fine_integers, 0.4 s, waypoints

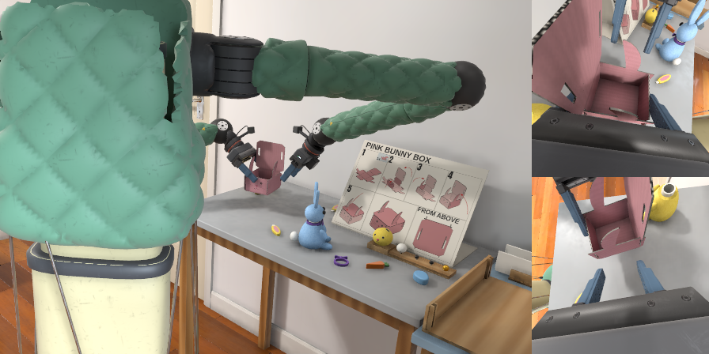R 596 -416 139, 28 49 -82, 87 -50 0, 57. L 646 -320 119, -34 -72 -61, -90 43 0, 95. Camera -1146 -321 707, 95 -1 -32, 1 -100 6
59570,-41577,13901,-23769,-13689,-7381,5659,64563,-32046,11852,12274,-19452,6052,9529

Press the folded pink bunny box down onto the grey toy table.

59198,-44426,18680,-26313,-11255,-6442,6056,64445,-32033,7777,13724,-18700,6729,9271
